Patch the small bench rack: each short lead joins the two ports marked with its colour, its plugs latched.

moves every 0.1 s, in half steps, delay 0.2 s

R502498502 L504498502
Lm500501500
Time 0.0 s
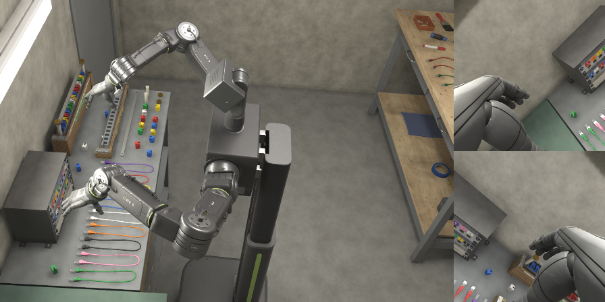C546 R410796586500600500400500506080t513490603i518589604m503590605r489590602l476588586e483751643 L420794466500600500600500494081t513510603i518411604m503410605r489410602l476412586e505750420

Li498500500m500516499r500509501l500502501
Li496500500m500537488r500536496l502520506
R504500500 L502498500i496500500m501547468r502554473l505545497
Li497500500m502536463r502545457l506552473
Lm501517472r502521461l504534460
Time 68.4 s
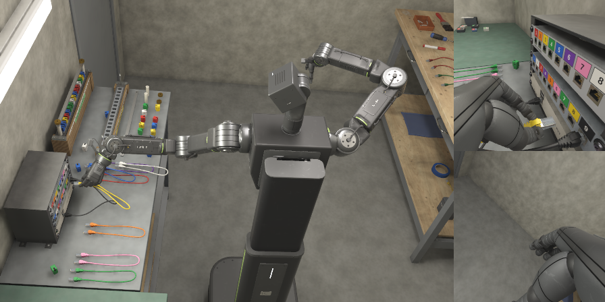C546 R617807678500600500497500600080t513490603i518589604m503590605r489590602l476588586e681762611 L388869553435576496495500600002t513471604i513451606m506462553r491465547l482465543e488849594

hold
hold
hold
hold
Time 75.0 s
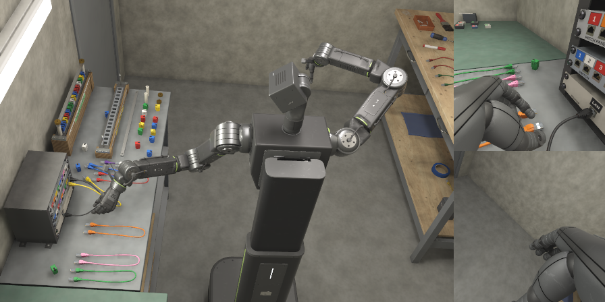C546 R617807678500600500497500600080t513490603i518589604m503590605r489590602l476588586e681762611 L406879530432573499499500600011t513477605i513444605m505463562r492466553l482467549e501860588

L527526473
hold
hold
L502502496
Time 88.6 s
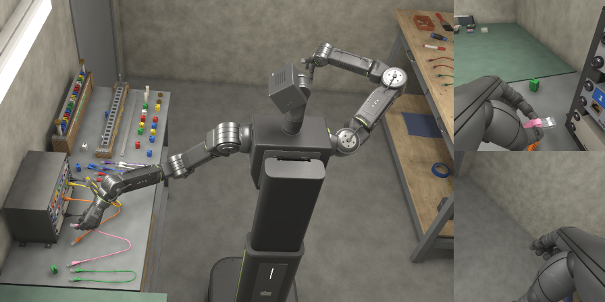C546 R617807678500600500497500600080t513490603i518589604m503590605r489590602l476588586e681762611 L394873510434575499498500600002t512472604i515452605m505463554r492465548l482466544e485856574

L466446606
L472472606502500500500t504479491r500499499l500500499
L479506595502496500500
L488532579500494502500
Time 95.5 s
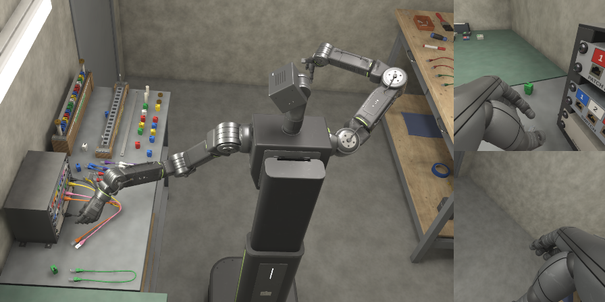C546 R617807678500600500497500600080t513490603i518589604m503590605r489590602l476588586e681762611 L395871510433574498501504600010t513476604i513445605m506463559r492466553l482467548e487857575

L551548375m500500502
L548544383504494502500m500500502
L544540394
L537534412502496502500r500501500e524512429
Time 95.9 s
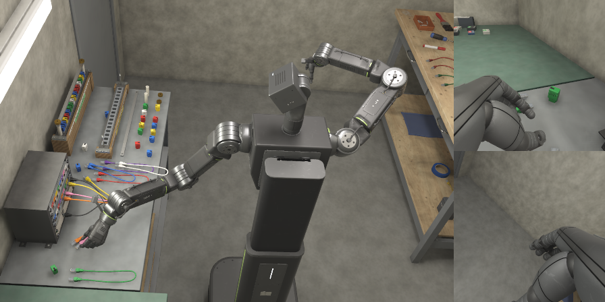C546 R617807678500600500497500600080t513490603i518589604m503590605r489590602l476588586e681762611 L403879491432574498499502600010t513476604i513445605m506464561r492466555l482468550e489861563

L530526428e530512430
L520516453502498500500e525510449
hold
L505504490
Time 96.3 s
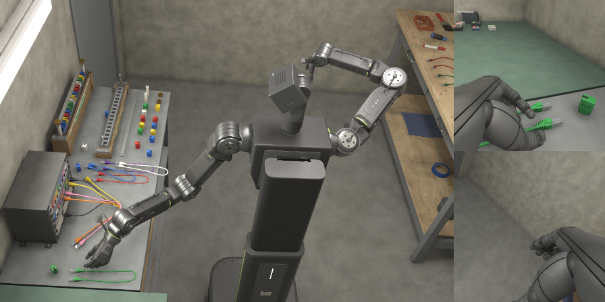C546 R617807678500600500497500600080t513490603i518589604m503590605r489590602l476588586e681762611 L409885476432573498497500600010t513476604i513445605m506464562r492466555l482468550e493863551

hold
hold
hold
hold
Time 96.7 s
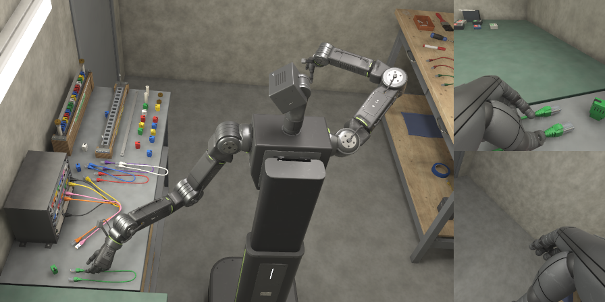C546 R617807678500600500497500600080t513490603i518589604m503590605r489590602l476588586e681762611 L410886472432573498497500600010t513476604i513445605m506464562r492467555l482468550e495864547

hold
hold
L500500500
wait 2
L492504498
L482510499e495496486
L470518498e495492474
L464522498e489490475
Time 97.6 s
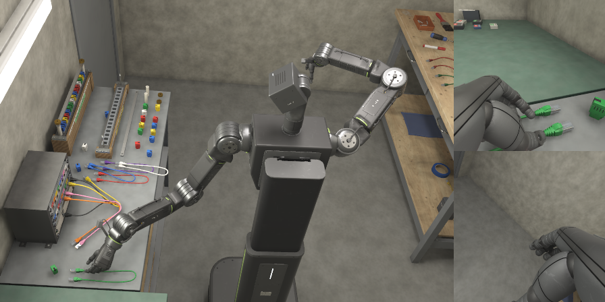C546 R617807678500600500497500600080t513490603i518589604m503590605r489590602l476588586e681762611 L410887473432573498497500600010t513476604i513445605m506464562r492467555l482468550e494864547

L464522496e483486481
L470522498e481486487
L476518497e487490487
L484516499e495494486
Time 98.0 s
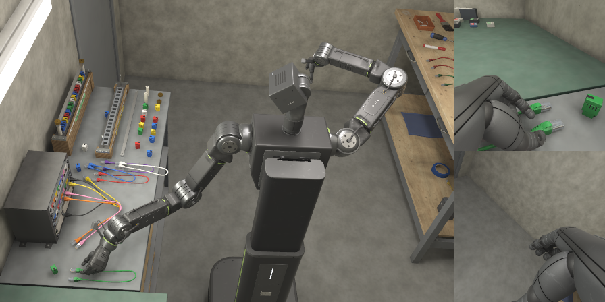C546 R617807678500600500497500600080t513490603i518589604m503590605r489590602l476588586e681762611 L405890473432573498497500600010t513476604i513445605m506464562r492467555l482468550e493862544

Le499498490
L496504498
hold
Lt499498500i500503500
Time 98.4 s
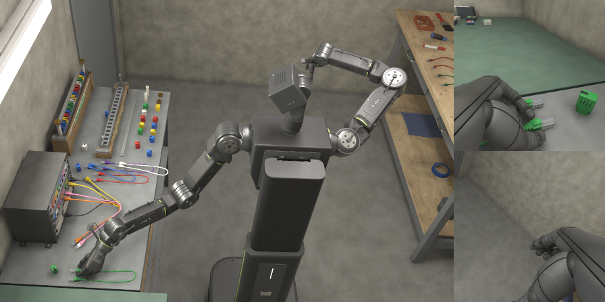C546 R617807678500600500497500600080t513490603i518589604m503590605r489590602l476588586e681762611 L401893472432573498497500600010t513476604i513445605m506464562r492467555l482468550e491861542

Lt500496500i501505500
Li501506500
Lt500496500i501506500
Lt500496500i501506500
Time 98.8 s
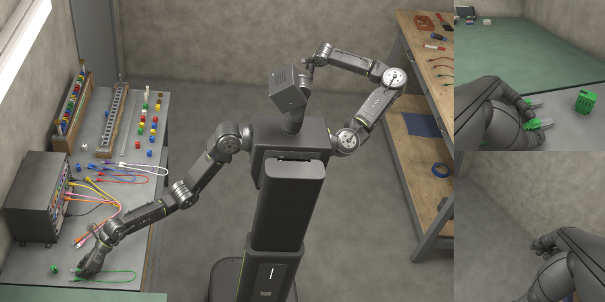C546 R617807678500600500497500600080t513490603i518589604m503590605r489590602l476588586e681762611 L401893472432573498497500600007t513475604i513447606m506464562r492467555l482468550e491861542

Lt500496499i500505498
Lt501488496i502513495m500500498r500500498l501499498
Lt502480492i503520490m500500497
L502498500t502479491i504520490r500500497
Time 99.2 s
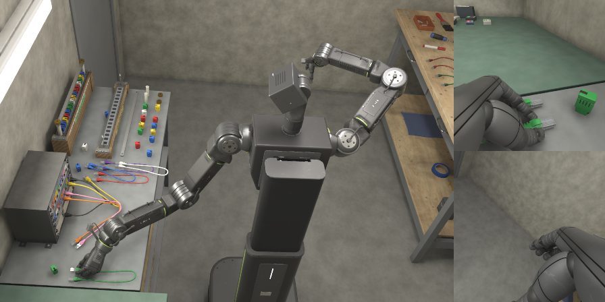C546 R617807678500600500497500600080t513490603i518589604m503590605r489590602l476588586e681762611 L401893472432573498497500600004t513473605i514450606m506464562r492467555l482468550e491861542

L504486502t502478491i503521490m500500497l500500498
L508474506m500500497r500500498
L517462519t504479492r500500498l500500498
L528456535m500500497r500500498l500500498
